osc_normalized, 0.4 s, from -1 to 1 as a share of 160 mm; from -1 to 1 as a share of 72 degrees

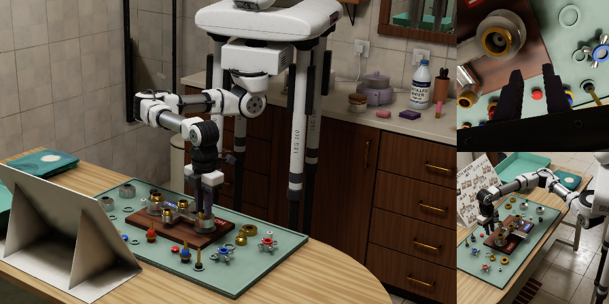R 746 51 119, -1 1 -100, 41 91 0, 24. Base. Camera 2271 661 935, -88 -31 -36, -35 94 3

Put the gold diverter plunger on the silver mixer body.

[0.518, 0.154, 0.012, -0.001, -0.004, 0.000, 0.57, 0.000, 0.000, 0.000]
